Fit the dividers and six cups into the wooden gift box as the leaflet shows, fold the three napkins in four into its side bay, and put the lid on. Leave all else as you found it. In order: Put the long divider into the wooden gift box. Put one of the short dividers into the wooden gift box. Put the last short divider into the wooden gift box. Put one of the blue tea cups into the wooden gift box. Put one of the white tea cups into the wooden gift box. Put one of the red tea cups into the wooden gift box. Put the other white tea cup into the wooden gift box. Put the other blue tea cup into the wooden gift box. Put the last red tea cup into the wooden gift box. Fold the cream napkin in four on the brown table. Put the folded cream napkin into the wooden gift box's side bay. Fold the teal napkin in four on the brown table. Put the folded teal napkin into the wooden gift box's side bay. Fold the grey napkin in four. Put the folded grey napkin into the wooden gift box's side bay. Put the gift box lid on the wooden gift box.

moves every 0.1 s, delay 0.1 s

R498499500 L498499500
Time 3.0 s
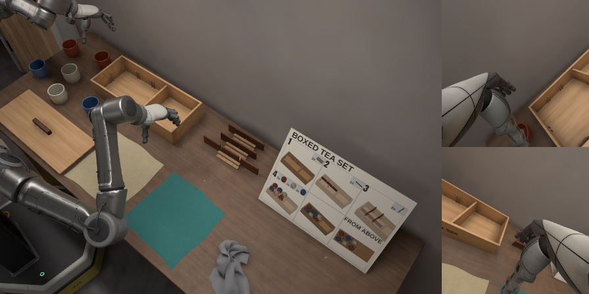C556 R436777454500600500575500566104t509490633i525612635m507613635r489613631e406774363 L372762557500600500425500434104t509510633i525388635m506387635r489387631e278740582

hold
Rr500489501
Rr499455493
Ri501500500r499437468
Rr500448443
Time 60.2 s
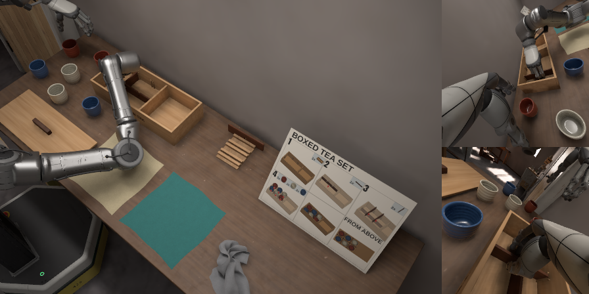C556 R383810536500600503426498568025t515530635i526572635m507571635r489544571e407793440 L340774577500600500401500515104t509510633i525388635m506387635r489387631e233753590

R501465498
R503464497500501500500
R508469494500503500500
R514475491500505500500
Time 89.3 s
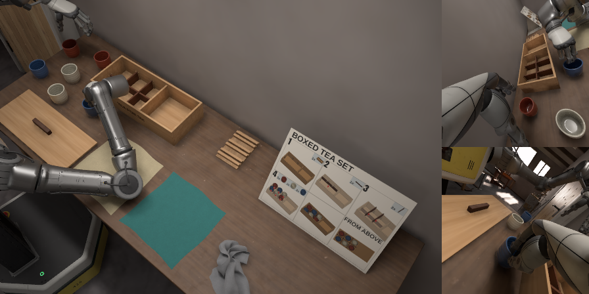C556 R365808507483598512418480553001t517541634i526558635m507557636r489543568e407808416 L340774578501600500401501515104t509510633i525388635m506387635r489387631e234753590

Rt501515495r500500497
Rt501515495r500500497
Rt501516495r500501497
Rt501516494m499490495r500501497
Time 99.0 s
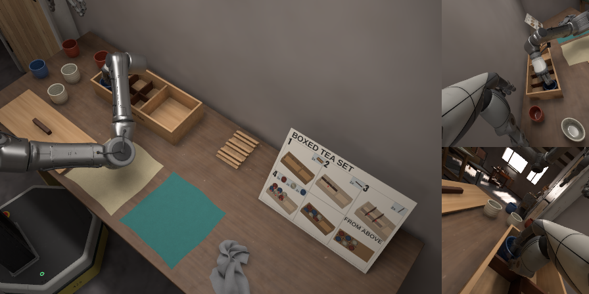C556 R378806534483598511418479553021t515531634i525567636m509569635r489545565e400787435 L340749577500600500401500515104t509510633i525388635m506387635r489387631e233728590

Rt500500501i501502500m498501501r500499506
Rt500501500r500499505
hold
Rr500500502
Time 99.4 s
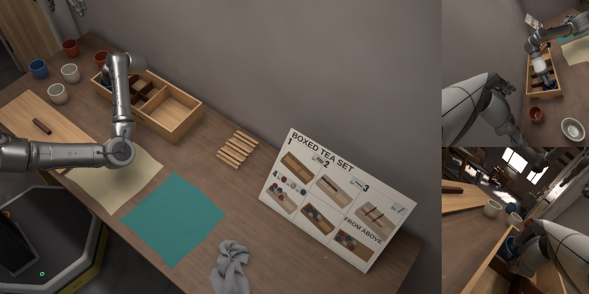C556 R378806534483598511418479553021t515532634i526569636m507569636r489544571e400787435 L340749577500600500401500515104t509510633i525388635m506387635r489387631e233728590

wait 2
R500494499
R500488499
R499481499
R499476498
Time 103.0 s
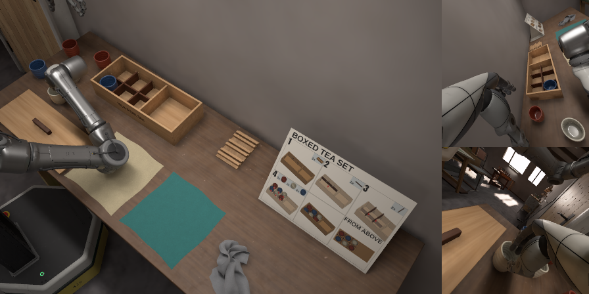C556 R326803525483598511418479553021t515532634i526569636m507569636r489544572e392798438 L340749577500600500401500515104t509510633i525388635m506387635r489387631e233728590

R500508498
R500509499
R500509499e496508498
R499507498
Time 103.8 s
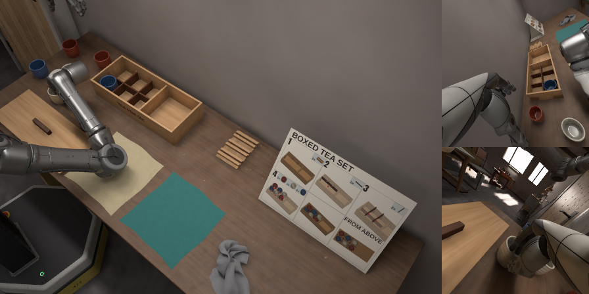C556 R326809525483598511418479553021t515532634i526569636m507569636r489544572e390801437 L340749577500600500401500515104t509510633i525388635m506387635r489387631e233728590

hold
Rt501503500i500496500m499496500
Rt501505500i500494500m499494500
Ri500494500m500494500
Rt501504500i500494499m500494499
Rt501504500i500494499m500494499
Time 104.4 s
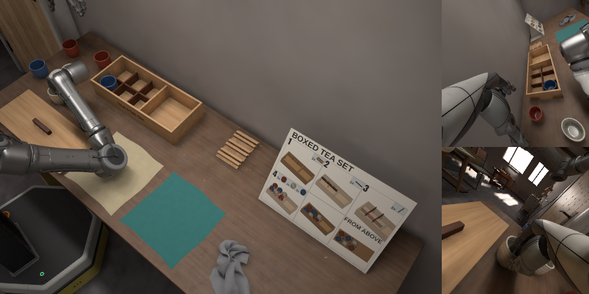C556 R326808525483598511418479553010t516536634i526563636m507563636r489544572e390801437 L340749577500600500401500515104t509510633i525388635m506387635r489387631e234728590

Ri500495500m500494500
Rt501504500i500501500
Rt500504499i499499499m500499499
Rt501512496i498495498m499496497r500500497
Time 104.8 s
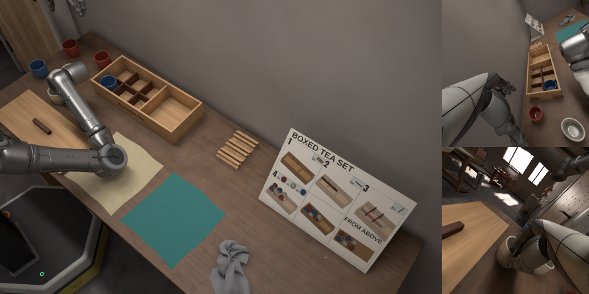C556 R326808525483598511418479553004t517539635i526560635m507558636r489544572e390801437 L340749577500600500401500515104t509510633i525388635m506387635r489387631e234728590

Rt502519493i498490497m499492495
Rt502520492i498490496m499491495r500500497
Rt502520493i498489496m500490495r500500497
Rt502519493r500500497
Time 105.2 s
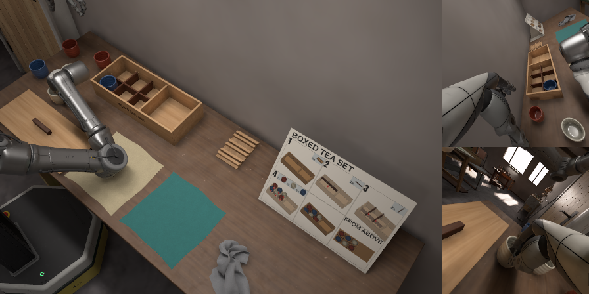C556 R326809525483598511418479553001t517541634i525559635m507558635r489544568e390801437 L340749577500600500401500515104t509510633i525388635m506387635r489387631e234728590

Rt501519493r500500497
Rt501519492r500500497
R500497499t501519492r500501497
R500493499t501519492r500501497
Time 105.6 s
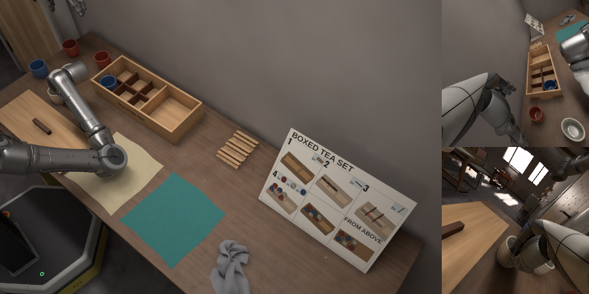C556 R326808525483598511418479553001t517541634i525559635m508558635r489544564e390801437 L340749577500600500401500515104t509510633i525388635m506387635r489387631e234728590

R500486498t501519493r500501497
R500480498t501519493m498490495r500501498
R500476499t501519493
R500474499t501519493r500501499
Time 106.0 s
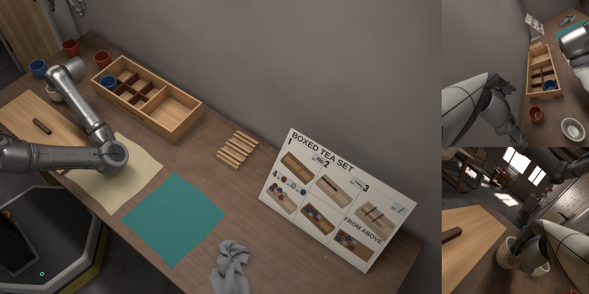C556 R326801525483598511418479553001t517541634i525559635m507557635r489546561e392797439 L340749577500600500401500515104t509510633i525388635m506387635r489387631e233728590

R500473499t501519493
R500472499t501519493
R500473498t501519493
R501473498t501520493
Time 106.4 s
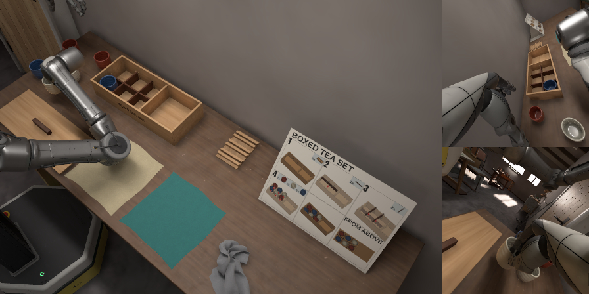C556 R326788525483598511418479553001t517541634i525559635m507557635r489546560e395790444 L340749577500600500401500515104t509510633i525388635m506387635r489387631e233728590

R503475498t501519493
R507479499t501519493e503489505
R511484499t501519493
R515488498t501519493
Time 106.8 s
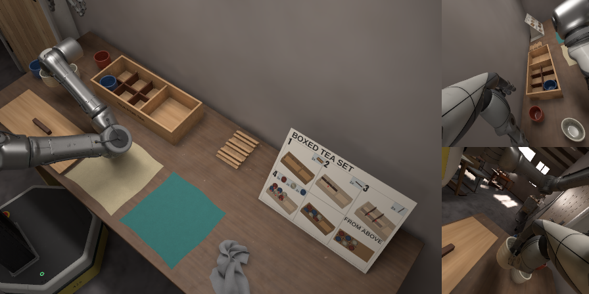C556 R329780525483598511418479553001t517541634i525559635m507557635r489546560e397784446 L340749577500600500401500515104t509510633i525388635m506387635r489387631e233728590

R519492497t501519493
R522495497t501519493
R525498497t501519493
R526499497t500519493
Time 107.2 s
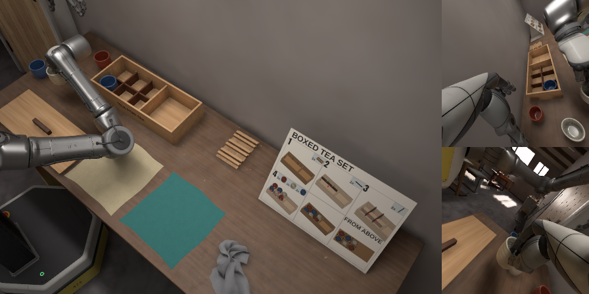C556 R338778524483598512418479553001t517541634i525559635m507557635r489546560e400782442 L340749577500600500401500515104t509510633i525388635m506387635r489387631e233728590

R527499497t500519493
R526498497t500519493
R526499498t500519493
R526499498t500519493
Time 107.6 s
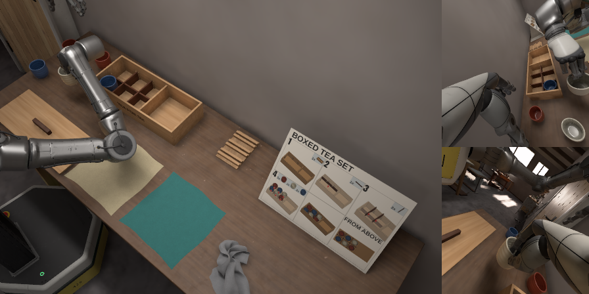C556 R350778524482598512418479553001t517541634i525559635m507557635r489546560e403781437 L340749577500600500401501515104t509510633i525388635m506387635r489387631e233728590

R526499497t500519493
R526499497t500519493
R526498497t500519493
R526499497t500519493
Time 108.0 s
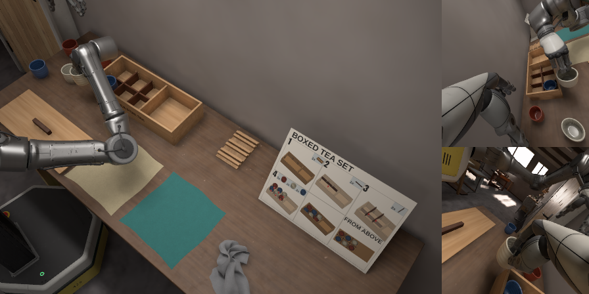C556 R363778523482598511418479553001t517541634i525559635m507557635r489546560e405779433 L341749577500600500401501515104t509510633i525388635m506387635r489387631e233728590

R526499498t500519493
R526498498t500519493
R526498497t500519493
R526499497t500519493
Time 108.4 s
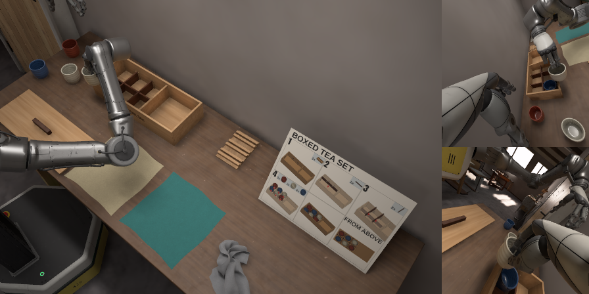C556 R375778522482598511418479553001t517541634i525559635m507557635r489546560e407777430 L341749577500600500401500515104t509510633i525388635m506387635r489387631e233728590

R526499497t500519493
R526499497t499519493
R526499498t499519493
R526498498t499519493
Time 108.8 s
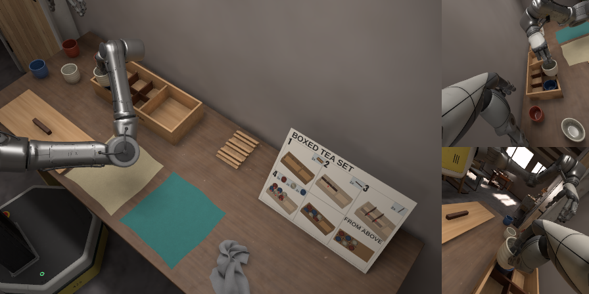C556 R386778521482598511418479553001t517541634i525559635m507557635r489546560e408774429 L341749577500600500401500515104t509510633i525388635m506387635r489387631e233728590

R524500497t499519493
R520504498500500500500t499519493
R515510498t499519493
R509515498t499519493
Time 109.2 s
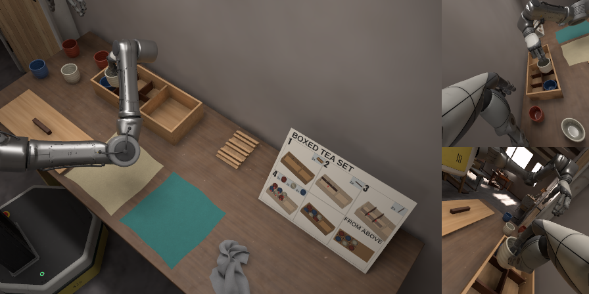C556 R395782521482598511418479553001t517541634i525559635m507557635r489546560e409773428 L341749577500600500401500515104t509510633i525388635m506387635r489387631e233728590

R504519499t499519493
R501521499t499519493
R500519499t499519493
R499513499t499519493
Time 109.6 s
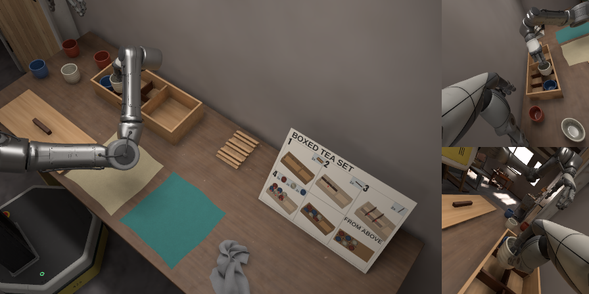C556 R395790521482598511418479553001t517541634i525559635m507557635r489546560e407778427 L341749577500600500401500515104t509510633i525388635m506387635r489387631e233728590

R499507498t499519493
R499503498t499519493
Rt499519493
Rt498519493
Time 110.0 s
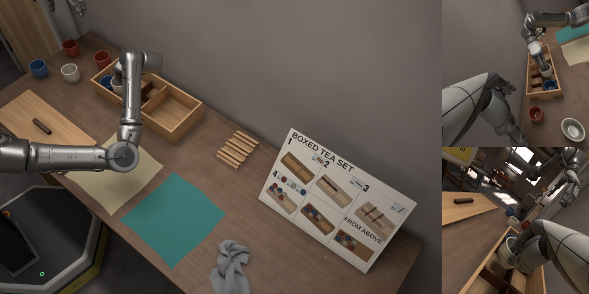C556 R395792521482598511418479553001t517541634i525559635m507557635r489546560e407779426 L341749577500600500401500515104t509510633i525388635m506387635r489387631e233728590

Rt498519493
Rt498519493
Rt498519493
Rt498519493m499491495
Rt498519493
Rt498519493
Rt498518493
R500501499t498518493
R500504499t498518493
R499507499t498518493
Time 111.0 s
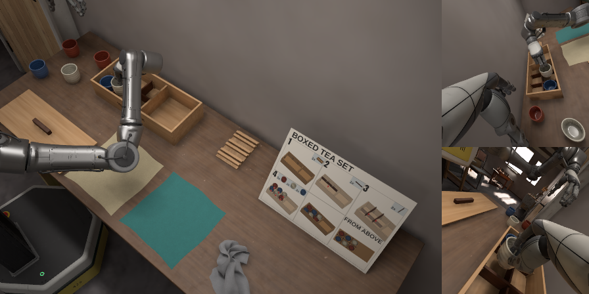C556 R395793521482598511418479553001t517541634i525559635m506557635r489546560e407779426 L341749577500600500401500515104t509510633i525388635m506387635r489387631e233728590

R499509499t498518493
R499510499t497518493
R499511499t497518493
R500511499t497518493
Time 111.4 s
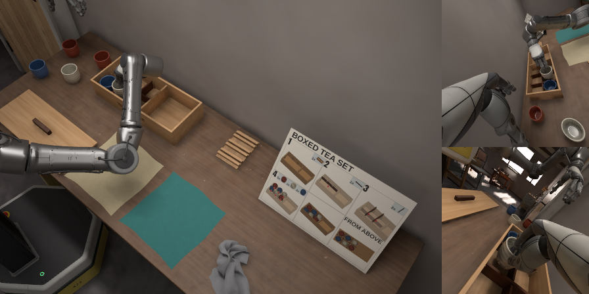C556 R395799521482598511418479553001t517541634i525559635m506557635r489546560e406782426 L341749577500600500401500515104t509510633i525388635m506387635r489387631e233728590

R500510499t497518493
R499510499t497518493
R499510498t497518493
R499510498t497518493
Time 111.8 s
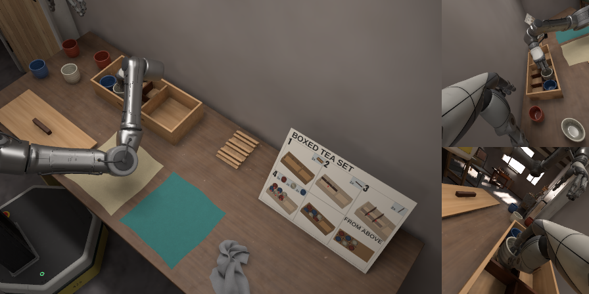C556 R395804521482598511418479553001t517541634i525559635m506557635r489546560e405784425 L341749577500600500401500515104t509510633i525388635m506387635r489387631e233728590

R500508499t497518493
R500506500t497518493
R499503499t497518493
Rt496518493
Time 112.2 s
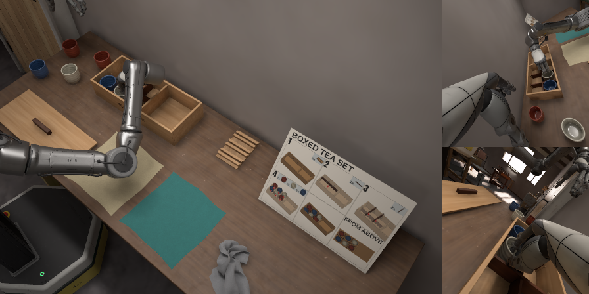C556 R395806521482598511418479553001t517540634i525559635m506557635r489546560e404786425 L341749577500600500401500515104t509510633i525388635m506387635r489387631e233728590

Rt496518493
R500499499t496518493
Rt496518493
Rt498510497i499494498m500495498
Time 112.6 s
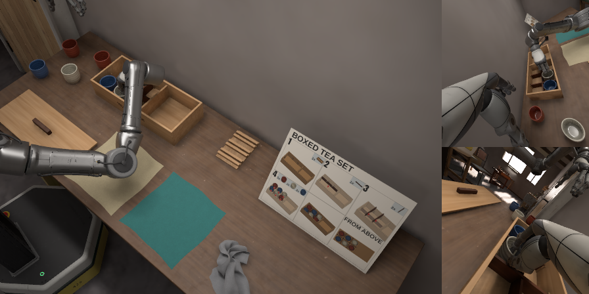C556 R395806521482598511418479553001t517540634i525559635m506557635r489546560e404786425 L341749577500600500401500515104t509510633i525388635m506387635r489387631e233728590

Rt500501500i500499500m500499500
Rt500499500i500501500m500501500
hold
Rt500500499i500501499m500501499
Rt500500499i500501500m500501500
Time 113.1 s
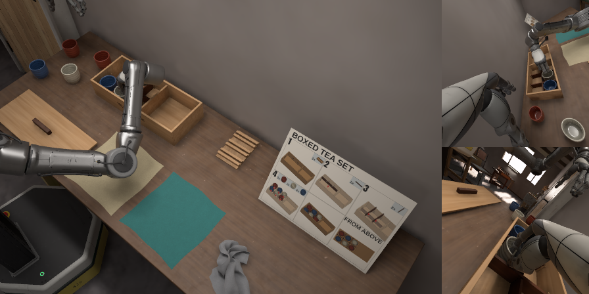C556 R395806521482598511418479553005t516538634i525560635m506559635r489546560e404786425 L341749577500600500401500515104t509510633i525388635m506387635r489387631e233728590

Rt499496500i500505500m500504500
Rt499492500i500510500m500510500r500498505
Ri500508500
Rt500497500i500504500r500499507
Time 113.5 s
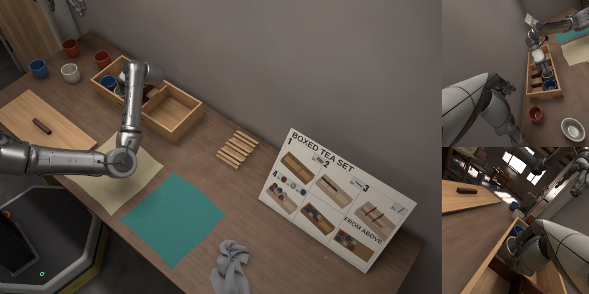C556 R395806521482598511418479553018t516533634i525567635m506565635r489545563e404786425 L341749577500600500401500515104t509510633i525388635m506387635r489387631e233728590

Rt500501500r500499506
Rr500499505
Rr500499503
hold
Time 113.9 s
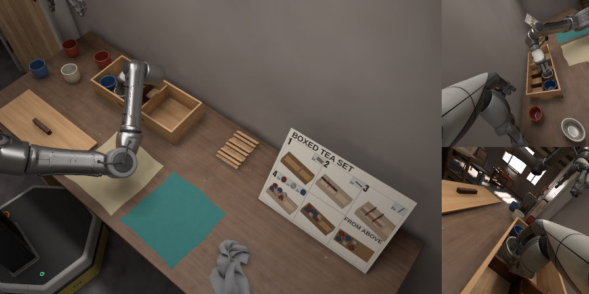C556 R395806521482598511418479553021t516532634i525569635m506569635r489543570e404786425 L341749577500600500401500515104t509510633i525388635m506387635r489387631e233728590

Rr500500501
Rm501500500
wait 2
Lr500507501
Lr499535497
Li501500500r499565471
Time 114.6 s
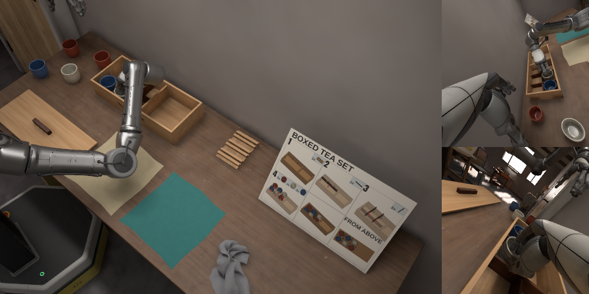C556 R395806521482598511418479553021t516532634i525569635m507569635r489543571e404786425 L341749577500600500401500515104t509510633i525388635m506387635r488400632e233728590

Lr500556448
Lr500529447
hold
Lr501501490
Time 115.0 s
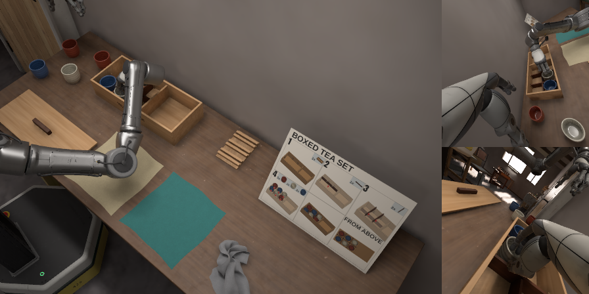C556 R395806521482598511418479553021t516532634i525569635m507569635r489543571e404786425 L341749577500600500401500515104t509510633i526388635m506387635r488457574e233728590

Lr501500497
R499497499 L500500499500499500500t501495501i500504501m500503500
R499492499 L501502499500498500500t501492501i500507501m500507500
R500484499 L503505499500496501500t502490500i500510500m500510500
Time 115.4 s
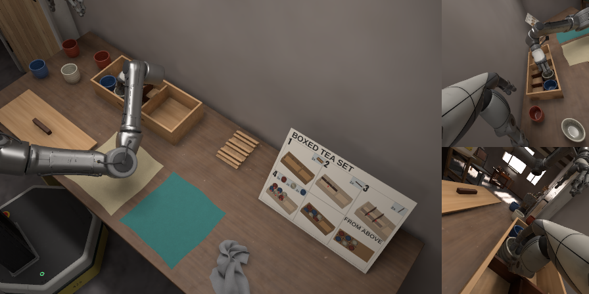C556 R395805521482598511418479553021t516532634i525569635m507569635r489543571e404785425 L341749577500600500401500514097t509505634i526392636m506391635r489457571e233728590

R500477499 L505508500500494501500t502490500i500510500m500510500
R500472499 L507509500500493500500t502490500i500510499m500510500
R501470497 L507511500500492500500t502490500i500510500m500510500
R503471495500501500500 L507512501500491501500t502490500i500510500m500511500
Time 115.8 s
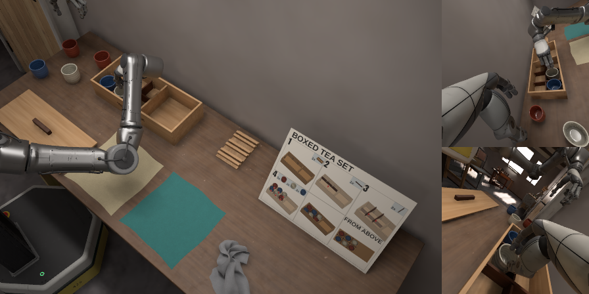C556 R395794521482598511418479553021t516532634i525569635m507569635r489543571e406780426 L344754578499600499400499503071t512492634i526406635m506404635r489457571e235730591

R505475491499504500500 L508512501500491501500t502490500i500510500m500511500
R509480487499508499500 L508512500501491500500t502490500i500510500m500511500
R513484482498512499500 L508512500501491500500t502490500i500511500m500511500
R515488479497514500500 L508511500500491500500t501491500i500511500m500511500
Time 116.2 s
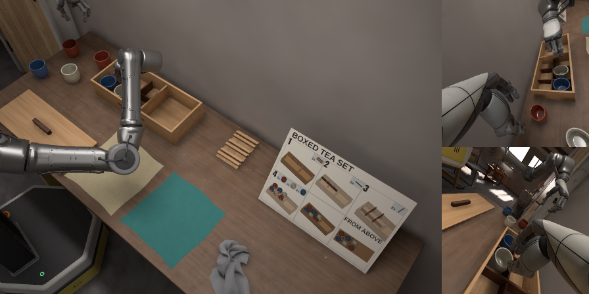C556 R399785516485598511424481563021t516532634i525569635m507569635r489543571e409776420 L347759579498600499401498489045t514480634i526419636m506418635r489457571e239733591

R517490477498515499500 L508512500500491501500t501491500i500511500m500511500
R517492477498515499500 L507512501500492501500t501491500i500505500m500505500
R518492476497515499500 L507512501500492501500t500498500i500505500m500505500
R517492476497515499500 L507512501501491500500t500497500
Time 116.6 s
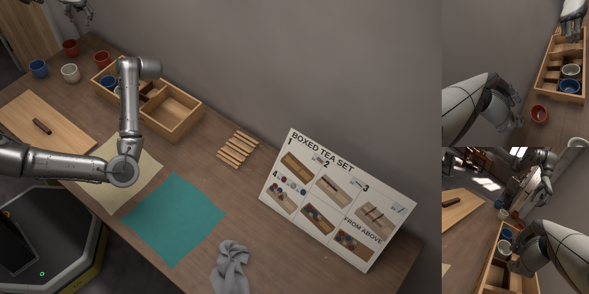C556 R408781505489599510443485581021t516532634i525569635m507569635r489543571e411774407 L351765579497600498403496475025t515471634i526430636m506429635r489457571e243735591

R517492476498514499500 L508513501501491500500t500498499i500503499m500502499
R517492476498514499500 L507512501500491500500t501486497i499507498m500506498r500500498
R518492477497515499500 L507512501500491501500t500499500i500499500m500501500r499500500
R518492477497515499500 L507512501500491501500t500497500i500502500m500502500r499500500
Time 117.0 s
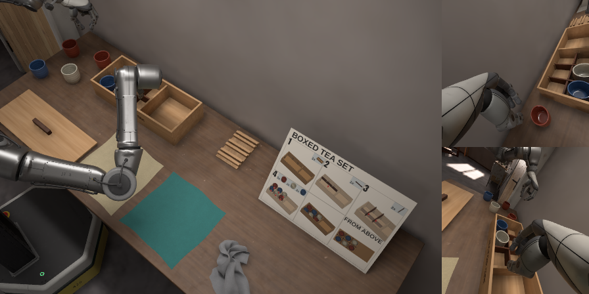C556 R415778496492599509459489591021t516532634i525569635m507569635r489543571e411771395 L354771580496600498407496463012t517463633i525434634m506433634r489457570e247739591

R518491477497515499500 L508512501500491500500t499505502i500496501m500497501r500500501
R517492477497515499500 L507512502500491500500
R517491477498515499500 L507512501500492501500
R517492477497515499500 L507512501501492501500
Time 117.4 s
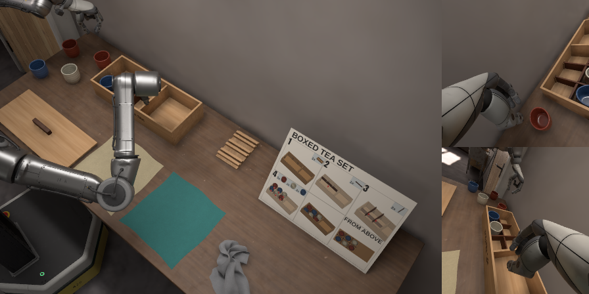C556 R424775486495600507481493598021t516532634i525569635m507569635r489543571e410767384 L358776581495600496413494451020t516467634i525431635m506431635r489457571e252742591

R517492477497515498500 L508512501501491501500
R517492477497515498500 L507512502500491500500e514506498
R517491477497515499500 L507512501500491500500e513505498
R516491478498514499500 L506513501500492500500
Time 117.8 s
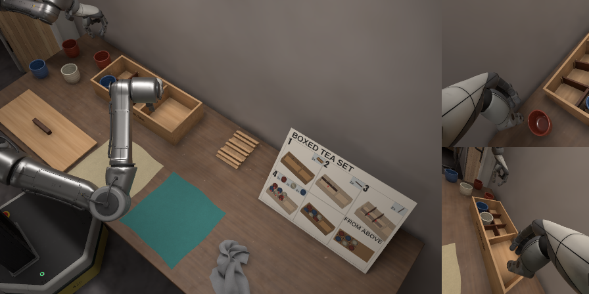C556 R432772475498600503504497600021t516532634i525569635m507569635r489543571e409763375 L362782582495600496420493440021t516468635i525431635m506430635r489457571e258745590

R515492479498513499500 L505515502500492501500
R513493482498511499500 L504516502500493501500
R510495487498509499500 L503517501
R506497492498506499500 L501519501
